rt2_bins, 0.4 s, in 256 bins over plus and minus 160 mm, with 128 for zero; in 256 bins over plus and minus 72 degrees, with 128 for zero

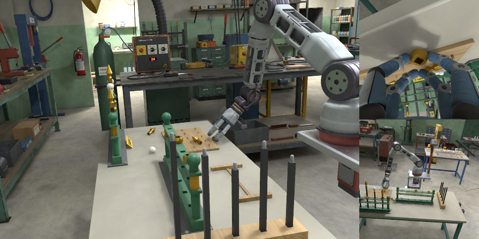R 606 -454 32, 69 -6 -72, 26 95 16, 33, tips 18 -25 147, 18 24 147, -18 6 148, -18 -8 147. Base. Camera 1014 917 505, -18 -95 -26, -98 20 -5

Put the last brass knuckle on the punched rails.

0 128 128 128 128 128 128 229 128 144 122 128 105 119 128 108 116 128 147 116 128 128 128
